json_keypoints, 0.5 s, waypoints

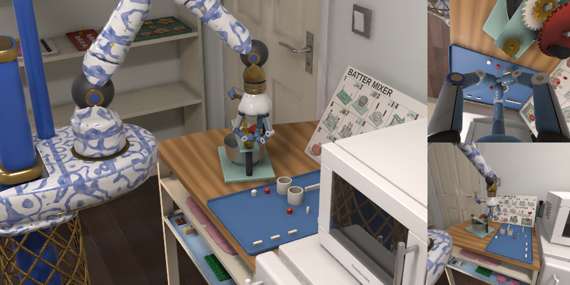R 457 -163 952, 0 -2 -100, 98 -20 0, 10, tips 0 -13 131, 11 7 132, -11 6 132. Base. Camera -266 -1564 1753, 35 82 -45, 91 -41 -4
{"arm": {"points": [457.0, -161.3, 1072.0, 442.4, -160.2, 951.9, 471.7, -166.3, 952.0], "thumb": [0.0, -13.5, 131.5], "index": [11.3, 6.5, 132.0], "middle": [-11.0, 5.8, 132.3]}, "base": [0.0, 0.0, 0.000]}

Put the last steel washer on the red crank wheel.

{"arm": {"points": [515.8, -81.5, 1118.4, 505.7, -84.3, 998.4, 525.5, -81.4, 998.3], "thumb": [0.0, -11.4, 130.1], "index": [7.4, 4.5, 129.3], "middle": [-6.9, 3.9, 129.2]}}
